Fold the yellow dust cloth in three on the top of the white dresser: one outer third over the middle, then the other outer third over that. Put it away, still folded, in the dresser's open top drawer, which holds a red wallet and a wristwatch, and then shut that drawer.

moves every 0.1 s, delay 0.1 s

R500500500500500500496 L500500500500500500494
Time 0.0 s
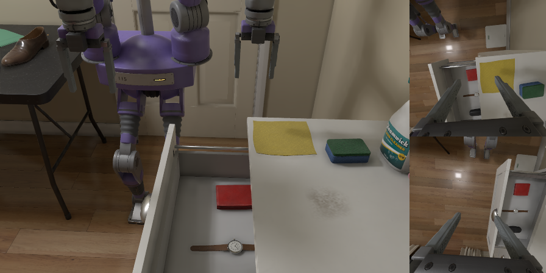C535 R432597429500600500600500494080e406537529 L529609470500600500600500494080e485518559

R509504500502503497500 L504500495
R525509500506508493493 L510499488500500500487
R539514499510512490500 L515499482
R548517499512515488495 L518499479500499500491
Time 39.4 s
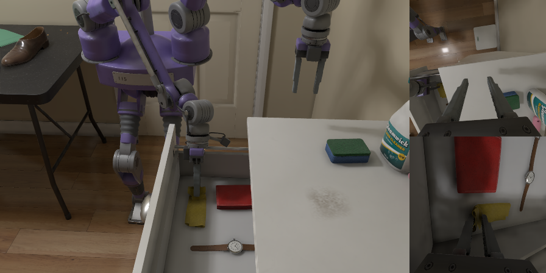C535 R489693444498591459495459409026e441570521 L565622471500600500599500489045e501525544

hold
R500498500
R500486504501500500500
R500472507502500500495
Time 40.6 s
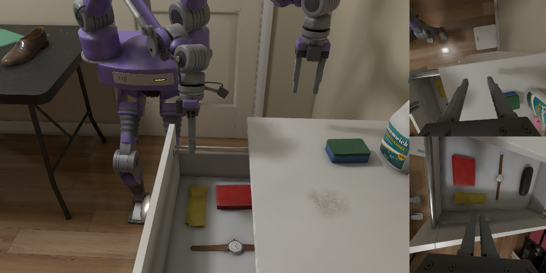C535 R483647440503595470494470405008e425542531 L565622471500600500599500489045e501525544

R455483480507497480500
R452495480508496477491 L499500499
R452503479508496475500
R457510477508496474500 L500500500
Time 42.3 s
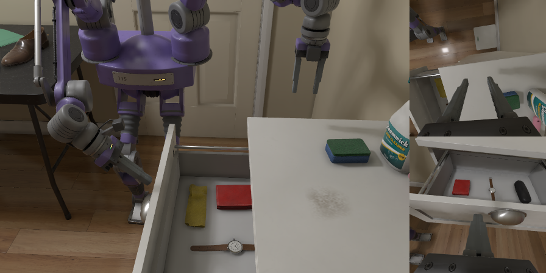C535 R462659421571571496494500400000e404562509 L565622471500600500599500489045e501525544

R526500499
R536500498
R545500498
R552500498
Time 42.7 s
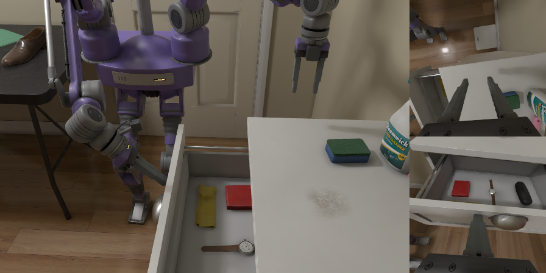C535 R475659420570571496494500400000e409565509 L565622471500600500599500489045e501525544

R555500497
R556500498
R556500498
R556500498
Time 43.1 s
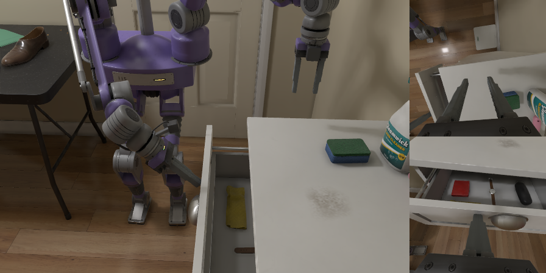C535 R497659419570571496494500400000e419572508 L565622471500600500599500489045e500525544

R555500498
R549500499
R542500499
R532500499
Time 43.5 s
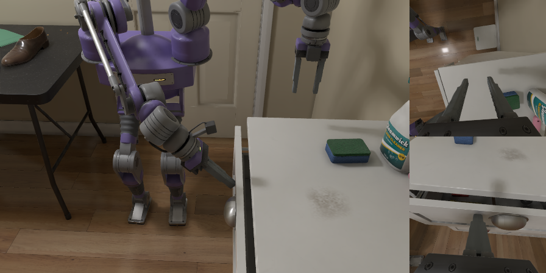C535 R517659418570571496494500400000e429584509 L565622471500600500599500489045e501525544

R523500500
R512500500
R505500500
hold
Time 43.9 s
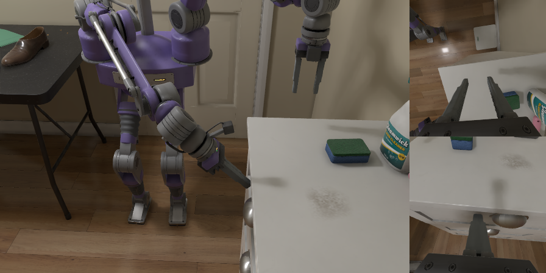C535 R523660418570571496494500400000e432590509 L565622471500600500599500489045e501525544

hold
R488494500500500500513
R476489501500500500529
R467485501
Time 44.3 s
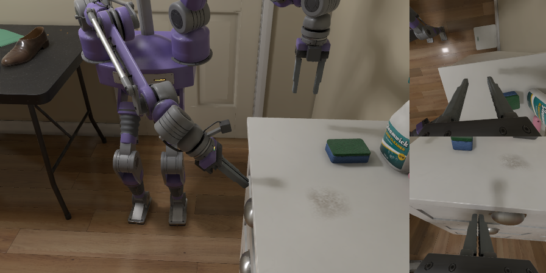C535 R518657418571571496494500400017e429583509 L565622471500600500599500489045e501525544

R466484502500500500523
R470486501
R477489501
R486494501
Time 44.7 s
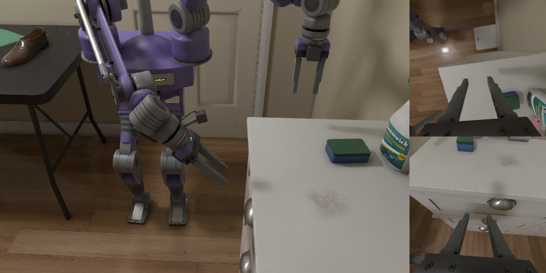C535 R506651419571571496494500400040e423571510 L565622471500600500599500489045e501525544

hold
hold
hold
hold
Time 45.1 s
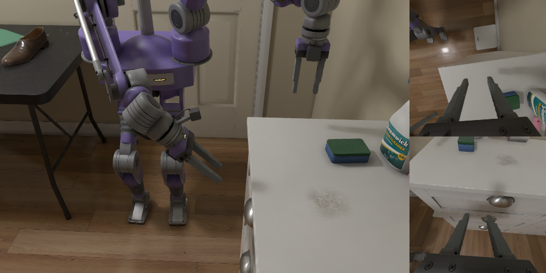C535 R504651419571571496494500400040e422570510 L565622471500600500599500489045e501525544

hold
hold
hold
hold
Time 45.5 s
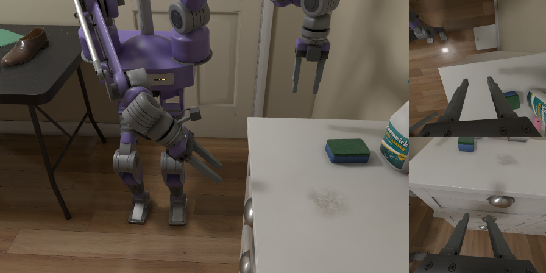C535 R504651419571571496494500400040e422570510 L565622471500600500599500489045e501525544

hold
hold
hold
hold
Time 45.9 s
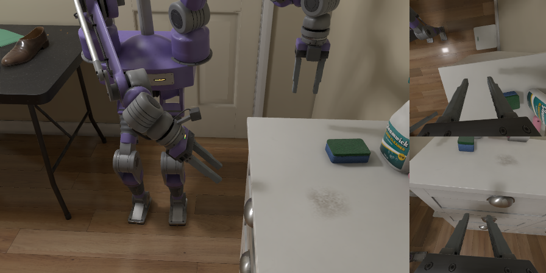C535 R504651419571571496494500400040e422570510 L565622471500600500599500489045e501525544

done
